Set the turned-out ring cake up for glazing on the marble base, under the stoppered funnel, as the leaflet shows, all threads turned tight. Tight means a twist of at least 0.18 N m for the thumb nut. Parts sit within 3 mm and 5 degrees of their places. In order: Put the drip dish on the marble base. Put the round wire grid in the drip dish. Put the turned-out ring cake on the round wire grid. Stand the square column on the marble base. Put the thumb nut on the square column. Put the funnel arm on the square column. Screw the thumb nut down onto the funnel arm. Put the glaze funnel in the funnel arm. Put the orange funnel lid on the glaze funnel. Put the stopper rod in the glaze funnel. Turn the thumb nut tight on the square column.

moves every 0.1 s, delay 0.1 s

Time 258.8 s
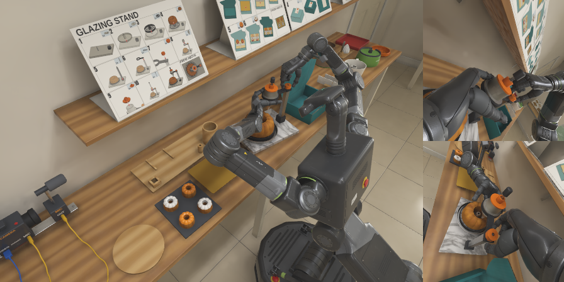C544 R588685537500600500403500475024t515520625i515574626m507544574r490541566l479539560e667688545 L566689521584500554554500416096t515508624i524398626m506396625r490460566l479461559e505664410

hold
Lm499522500
hold
R501498497
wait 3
Rt500505500i500495500 Lm499522500
Rt500506500i500494500
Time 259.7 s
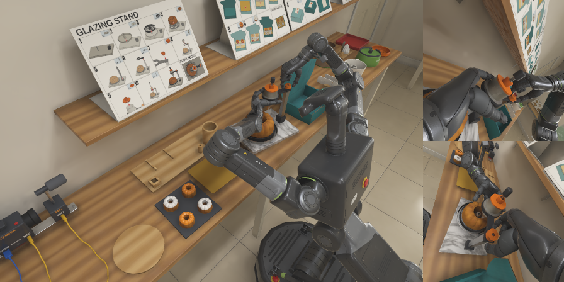C544 R588685537500600500403500475025t515520625i515575626m507544574r490541566l479539560e667688545 L565689521584500554554500416096t515508624i524398626m506397625r490460566l479461559e505664410

Ri500494500
Rt500505500i500499500
Rt500505500
Rt500505500 Lm500522499
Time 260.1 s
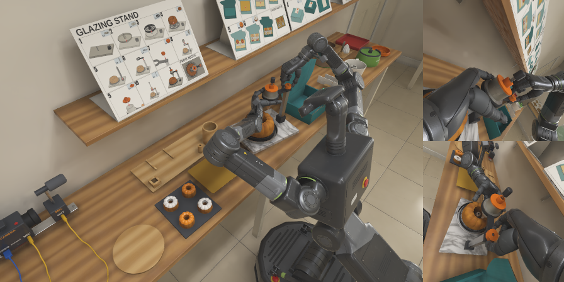C544 R588685537500600500403500475017t515526625i515571626m507544574r490541566l479539560e667688545 L565689521584500554554500416095t515508624i524398626m506398625r490460566l479461559e505664410

Rt500508498i501488498r500500499
Rt502518494i503477493m500500497r500500497l500500498
Rt503528489i505468488l501500497
Rt503529488i505468487m500500497r500500497 L504499495500501500500
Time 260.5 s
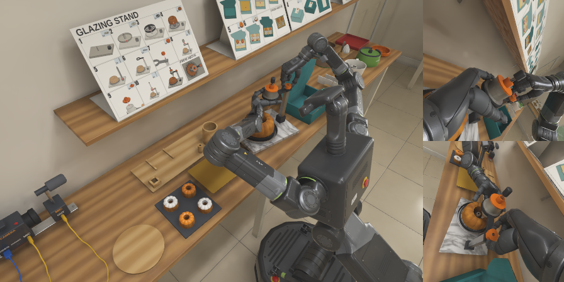C544 R588685537500600500403500475014t515528625i515569626m507544573r490541565l479539559e667688545 L565689521584500554554500416095t515508624i524398626m507399625r490460566l479461559e505664410

Rt503530488i505468487m500500497r500500497l501501497 Lm499520500
Ri503469488m500500497
Rt502522493i502476492m500500497r500500497l500500498
Rt503524491i504474491m500500497l500500498 Lm499519500
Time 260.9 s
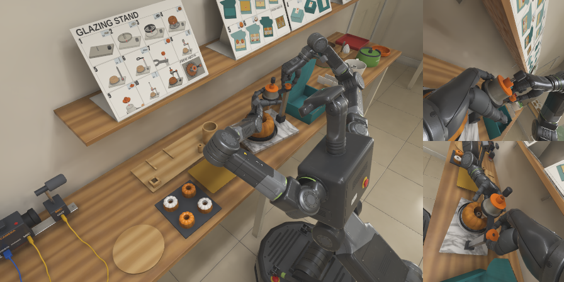C544 R588685537500600500403500475013t515529624i515568625m507544569r490541561l479540555e667688545 L565689521584500554554500416095t515508624i524398626m506399625r490460566l479461559e505664410

Rm500500497r500501497l500500498
Rm500500497l500501498
R500498498500494500500t503525491i505473491m500500497r500501498l500501498
R500498498500487500500 Lm500518500
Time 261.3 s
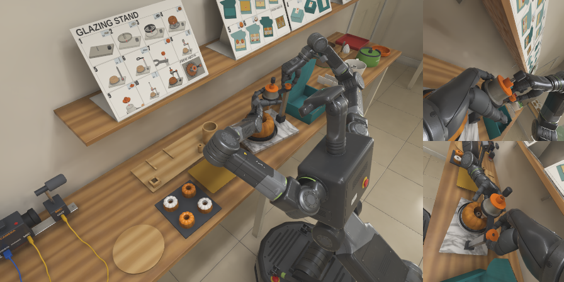C544 R588685537500600500403500475013t515528624i515568625m507544565r490541558l479540553e667688545 L565689521584500554554500416095t515508624i524398626m506399625r490460566l479461559e505664410

R500498498500481500500t502526491i504473490m500501499r499501498l500501499
R501498497500479500500t501529489i502471489
R501498497500479500500t500532487i502468487r500501499
R501498497501479500500t499532486i502468486e486498503 Lm499517501
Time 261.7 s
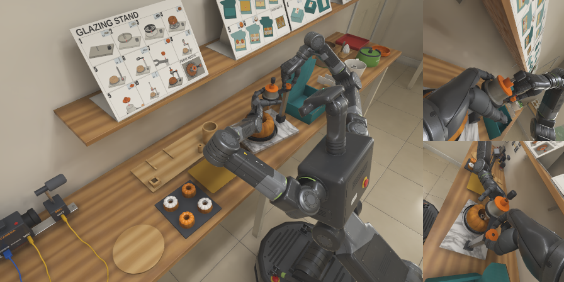C544 R588685537500600500411500455012t519529624i518567626m507545563r490542556l478541551e664688546 L565689521584500554554500416095t515508624i524398626m506399625r490460566l479461559e505664410

R500498498500484500500r500501500
R500498498 Lm499516501
Lm499515500
hold
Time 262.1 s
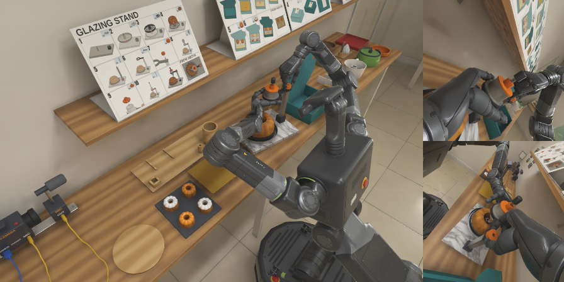C544 R588685537500600499422500438012t522529624i516567625m507545563r490543556l478542551e661688547 L565689520584500554554500416094t515508624i524398626m506400626r490460566l479461559e505664409

Rt495531487i505468486 Lm500514500
R500498498501501500500
R501498498501507500500 Lm500513500
R500498498500513500500 L504500498
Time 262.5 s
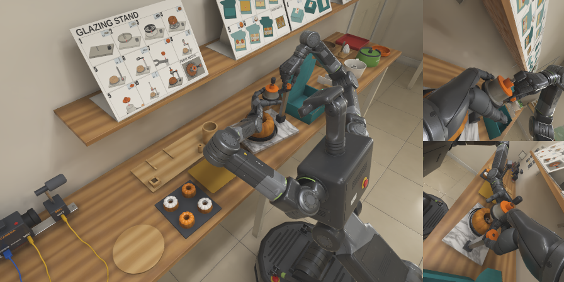C544 R588685537500600500421500439012t521529624i515567625m507545563r490543556l478542551e661688547 L565689520584500554554500416094t515508624i524398626m506400626r490460566l479461559e505664409

R500498498500516500500t495531487i506467486
R500498499500517500500 L503499498m499513500
R500498499500517501500 L503499498m499512500
R500498499500516501500
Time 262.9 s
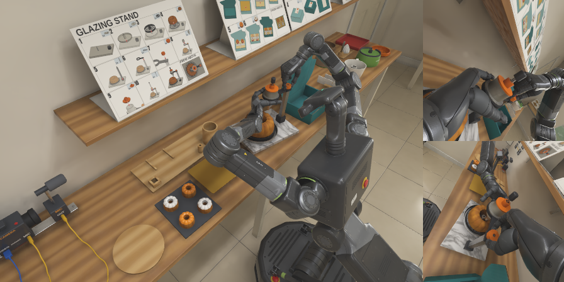C544 R588685537500600500410500457012t516529624i516567625m507545563r490543556l478542551e664688546 L565689521584500554554500416094t515508624i524398626m506400625r490460566l479461559e505664410

Lm500511501
Lm500510501
hold
Rt504532487i504468486
R499498499501501500500 Lm499510500
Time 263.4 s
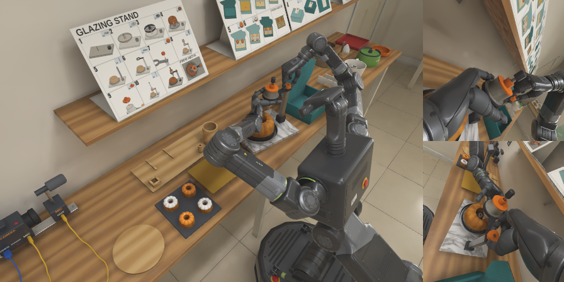C544 R588685537499600500405499468012t513529624i516566625m507545563r490543556l478542551e667688546 L565689521584500554554500416095t515508624i524398626m507399626r490460566l479461559e505664410

R499498499501506500500 Lm499509500
R500498499500512500500e506496497
R500498499500517500500
R500498499500519500500t506532486i503469486 Lm499509501
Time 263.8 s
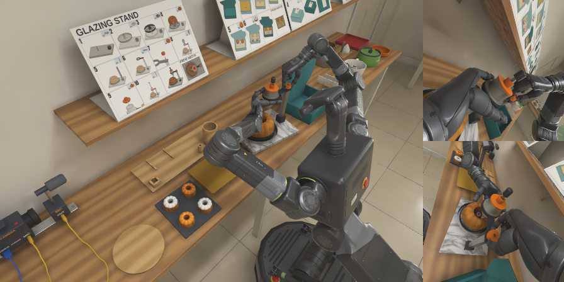C544 R588685537499600500403499477012t512529624i518566625m507545563r490543556l478542551e668688545 L565689521584500554554500416095t515508624i524398626m506399625r490460566l479461559e505664410

R499498499501520500500 Lm500508501
R499498499501520500500t510532487
R500497500501520500500t514533486i504471487
R500497500500520500500t516534486i504472488
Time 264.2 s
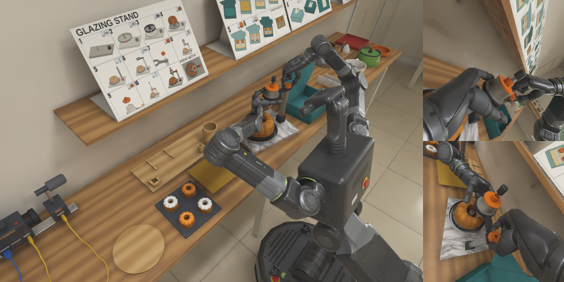C544 R588685536500600500400500503011t505528623i516564625m507545563r490543556l478542551e670687544 L566689521585500553553500415095t515508624i524398626m507398625r490460566l479461559e505664410

R501497500500517500500
R501497499501513500500t518534486
R501497499501510500500
R500499499500497500500t520534486 L500499498500500500500m499509500
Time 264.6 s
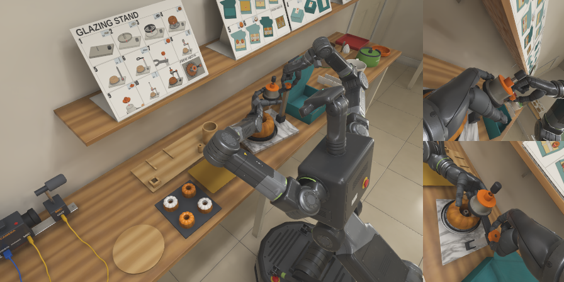C544 R588685536499600500402499522010t505530623i520563625m507545563r490543556l478542551e671686544 L566689521585500553553500415095t515508624i524398626m507398626r490460566l479461559e505664410

R500499499
Rt521533486 Lm499509500
L501499498
Rt521534485i501472487
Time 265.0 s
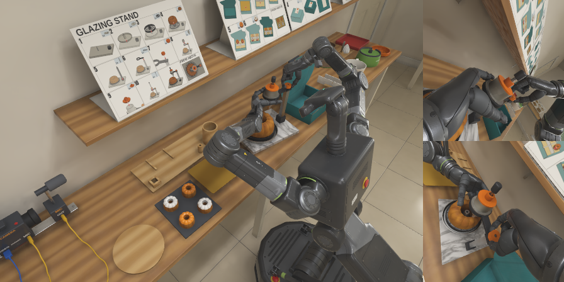C544 R588685536499600500401499517010t508529623i520564625m507545563r490543556l478542551e671686544 L566689521585500553553501415095t515508624i524398626m506399625r490460566l479461559e505665410

hold
hold
Rt521535485i503473489
Rt499523489i505474488 Lm499507500
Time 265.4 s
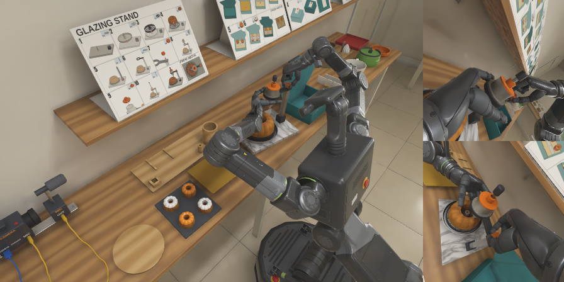C544 R587685536499600500401499517000t526550617i517554622m507545563r490543556l478542551e670686544 L565689521585500553553501415094t515508624i524398626m506400625r490460566l479461559e505665410

Rt491506499i504482491
R504497499i504482491 Lm500500501
Rt492504500 Lm501498501
Rt492504499i504480490 Lm502498500
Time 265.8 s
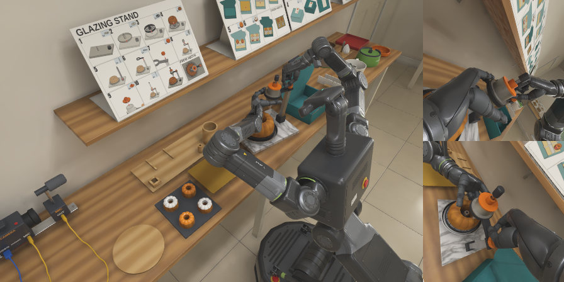C544 R587685536499600500402499518000t527558614i517551622m507545563r490543556l478542551e670686544 L565689521585500553553500415093t515508624i524398626m505404626r490460566l479461559e505664410

Lm502497500
Rt492504498 Lm502497500
Rt491502500i503482491m500501498r500501498l500501499 Lm502496500
Rt491495503i502489496m500501497l500501498 Lm502496499
Rt490488505i500497500r500501498 Lm502497499
Rt489481507i498505503m500501498r499501498l500501499
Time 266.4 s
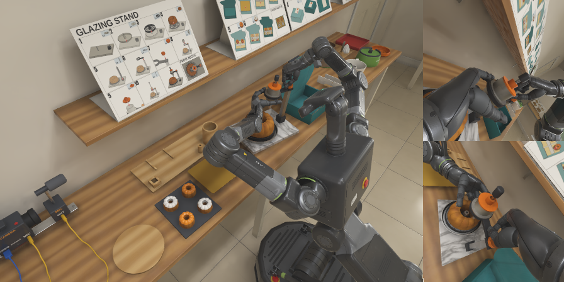C544 R587685536499600500402499518000t528557615i517551623m507546561r490544555l478542550e670686544 L565689521585500553553500415095t515508624i524398626m507398626r490460566l479461559e505664410

Rt490482506i498504502m500499502r500499501l501499501
Rm500498505r500498503l501498503
Rt494497501i500494498m500498506r500498505l501498504 Lm499501500
Rt496509497i503481492
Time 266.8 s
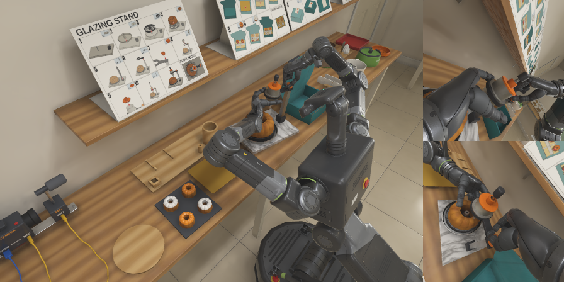C544 R587684536499600500402499518000t523546619i516557626m507545562r490543555l478542550e670686544 L566689521585500553553500415096t515508624i524398625m508396625r490460566l479461559e505664410

Rt497520490i505472484r500500501
R501499499500500500500i505473484m500500499r500501499l500501499 Lm500502501
Rt497518491m500501498r500501498
Rt496518491i505473484m500501497l500501498
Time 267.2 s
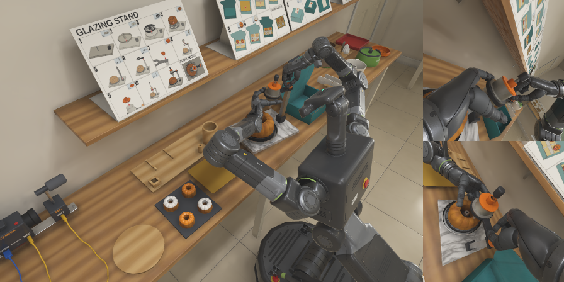C544 R587685536499600500402499518000t523549619i517553624m507544566r490542558l478541553e670686544 L566689521585500553553500415096t515508624i524398625m507397625r490460566l479461559e505665410

hold
R500499498t495518491r500501499 Lm499501500
Rt496518490i505473485
Rt496517489i505474485
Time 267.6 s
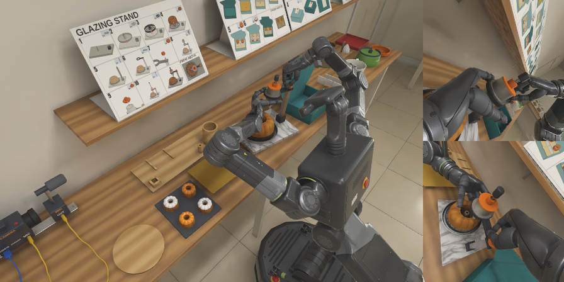C544 R587685536499600500402499518000t524550619i517553624m507545563r490543556l478542551e670686544 L566689521585500553553500415096t515508624i524398625m506397626r490460566l479461559e505664410

R501498499 Lm500501500
R500499498t497516489i505475486
Rt497515489i504476486
hold
Rt497515489i504477487
Rt498514490i503478488 Lm501501500
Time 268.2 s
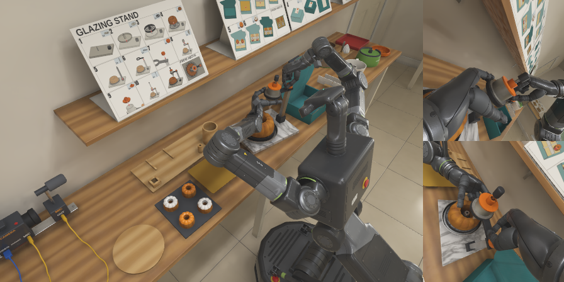C544 R587685536499600500402499518000t525549618i518552624m507545563r490543556l478542551e670686544 L566689521585500553553500415095t515508624i524398625m506398625r490460566l479461559e505664410

Rt498504495i500488494m500499502r500499501l500499501
Rt495484502i497510503m499500504r500496504l501497503
R501498499t493467504i496529505m499497508r500497508l501498507
Rt494467505i496530505m500499508r500499505l501499505 Lm500501499
Rt494475503i497526502m500500506r500500503
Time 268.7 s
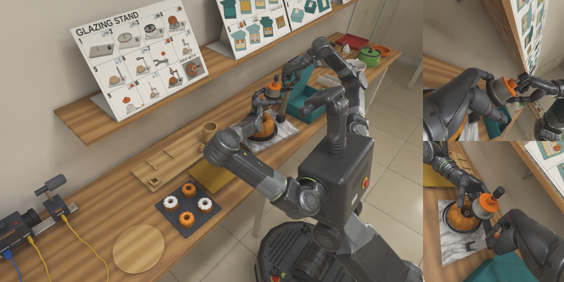C544 R587684536499600500402499518002t522536619i515560626m506544568r490540560l478539554e670686544 L566689521585500553553500415096t515508624i524398625m506397625r490460566l479461559e505665410

Rt497490501i499515499m500500502r500500502l500500502
Rt498499501i499505499m500500502r500500502 Lm501502501
Rt499502501i499500499r500500502l500500502
hold
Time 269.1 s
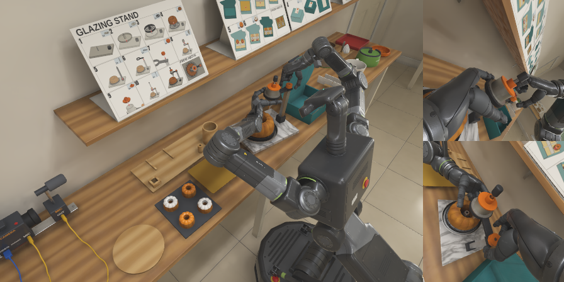C544 R587685536499600500402499518037t516512622i513585628m506543573r490540564l478539558e670686544 L566689521585500553553500415096t515508624i524398626m506397624r490460566l479461559e505665410

Rt500502501i500502499r500500501
Rt500502501
hold
hold
Rt499501500
Lm500503501
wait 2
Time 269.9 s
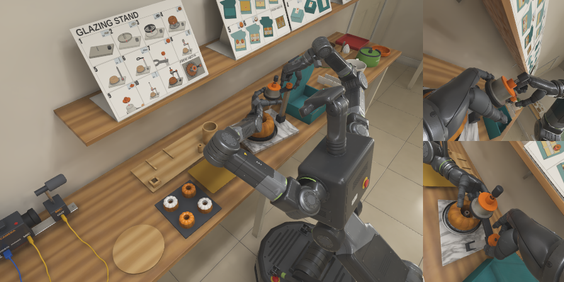C544 R587685536499600500402499518031t515516624i513580629m507543574r490540566l478539559e670686544 L566689521585500553553500415095t515508624i524398626m506398626r490460566l479461559e505665410

hold
hold
hold
Rt500500501 Lm500502500
hold
hold
hold
hold
R500499499
hold
hold
hold
Lm500503500
hold
hold
hold
hold
hold
hold
hold
Lm501502500
hold
hold
hold
hold
Lm500502501
hold
hold
hold
Lm500503500
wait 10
Lm501502501
hold
hold
hold
Lm500503500
hold
hold
hold
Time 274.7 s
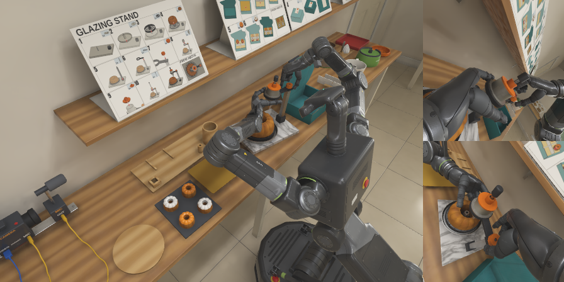C544 R587685536499600500402499518031t515516625i513580629m507543574r490540566l478539559e670686544 L566689521585500553553500415095t515508624i524398626m506398625r490460566l479461559e505664410

hold
hold
Lm500502500
hold
hold
hold
hold
hold
hold
hold
hold
hold
hold
hold
hold
hold
hold
hold
hold
hold
Lm501503500
hold
hold
hold
hold
hold
hold
Lm500502501
hold
hold
hold
hold
hold
hold
Lm500503500
hold
hold
hold
hold
hold
hold
hold
hold
hold
hold
hold
hold
hold
hold
hold
Lm501502500
hold
hold
hold
hold
hold
Lm500502501
hold
hold
hold
Lm500503500
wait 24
Lm501502500
hold
hold
Lm500502500
hold
hold
hold
hold
hold
hold
hold
hold
hold
Lm500503501
hold
hold
hold
hold
hold
hold
Lm501502500
hold
hold
hold
hold
hold
hold
hold
hold
Lm500503500
hold
hold
hold
hold
Lm500502501
hold
hold
hold
hold
hold
hold
hold
hold
hold
Lm501503500
hold
hold
hold
hold
hold
hold
hold
hold
Lm500502500
hold
hold
hold
hold
Lm500503500
hold
hold
hold
hold
Lm500502501
hold
hold
hold
Lm501503500
hold
hold
hold
hold
hold
hold
hold
Lm500502501
hold
hold
hold
hold
hold
hold
hold
Lm501503500
hold
hold
hold
hold
hold
Lm500502500
hold
hold
hold
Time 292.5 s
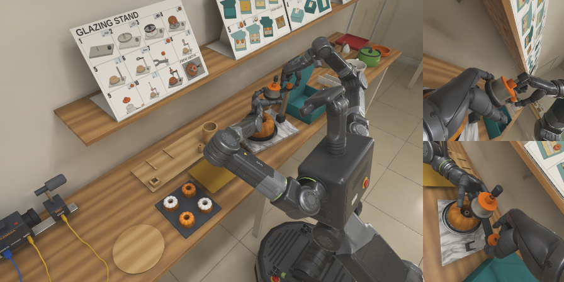C544 R587685536499600500402499518031t515516625i513580629m507543574r490540566l478539559e670686544 L566689521585500553553500415095t515508624i524398626m506398625r490460566l479461559e505665410

Lm500503500
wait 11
Lm501502501
hold
hold
hold
hold
hold
hold
Lm500503500
R501495499 L500499499
R502487500 L498501502
R505477501 L496503505
